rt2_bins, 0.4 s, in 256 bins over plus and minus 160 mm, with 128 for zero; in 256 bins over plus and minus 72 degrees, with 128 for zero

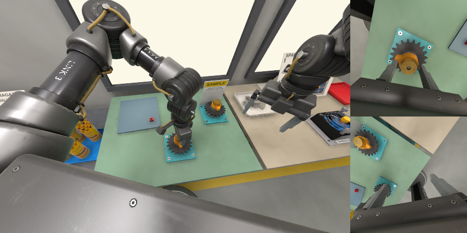R 420 -221 1106, 0 0 -100, -42 -91 0, 110. L 380 52 938, 0 0 -100, 85 53 0, 58. Camera 122 16 1435, 59 13 -80, 22 -98 0

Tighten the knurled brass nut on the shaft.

0 128 128 128 128 128 128 0 128 129 128 128 128 101 212
